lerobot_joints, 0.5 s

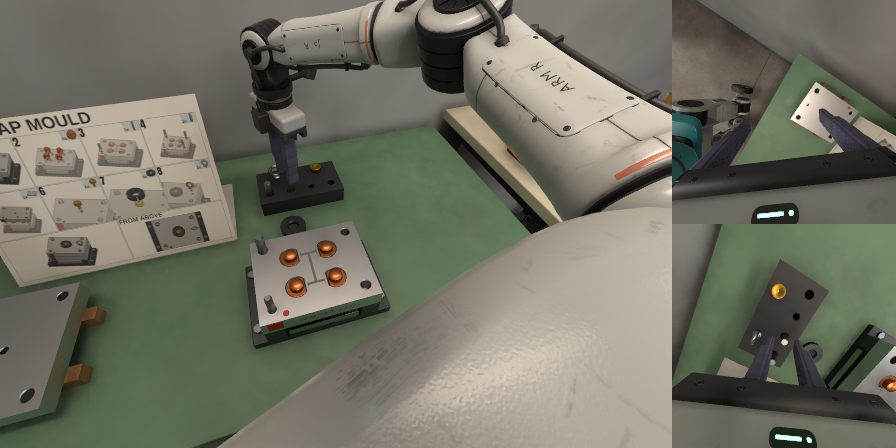R joints 98 23 -117 51 -69 77 112, 615 -238 94, 0 0 -100, -100 -5 0, 36. L joints 150 65 -133 115 115 -93 -27, 370 330 271, 0 0 -100, 93 36 0, 128. Torso joints 362. Base. Head -34 50. Camera 133 -43 526, 53 -36 -77, -56 -83 0
{"right_j1.pos": 97.7, "right_j2.pos": 22.5, "right_j3.pos": -116.7, "right_j4.pos": 51.4, "right_j5.pos": -69.0, "right_j6.pos": 76.5, "right_j7.pos": 111.7, "right_grip.pos": 28, "left_j1.pos": 149.7, "left_j2.pos": 65.2, "left_j3.pos": -132.5, "left_j4.pos": 115.2, "left_j5.pos": 115.2, "left_j6.pos": -93.2, "left_j7.pos": -26.9, "left_grip.pos": 100, "t1.pos": 361.8, "forward.pos": 0.0, "left.pos": 0.0, "turn_left.pos": 0.0, "pan.pos": -34.3, "tilt.pos": 50.4}

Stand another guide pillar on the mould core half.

{"right_j1.pos": 94.2, "right_j2.pos": 21.8, "right_j3.pos": -117.1, "right_j4.pos": 49.9, "right_j5.pos": -69.9, "right_j6.pos": 73.5, "right_j7.pos": 111.2, "right_grip.pos": 28, "left_j1.pos": 149.7, "left_j2.pos": 65.2, "left_j3.pos": -132.6, "left_j4.pos": 115.2, "left_j5.pos": 115.2, "left_j6.pos": -93.2, "left_j7.pos": -26.9, "left_grip.pos": 100, "t1.pos": 361.9, "forward.pos": 0.0, "left.pos": 0.0, "turn_left.pos": 0.0, "pan.pos": -34.2, "tilt.pos": 50.4}
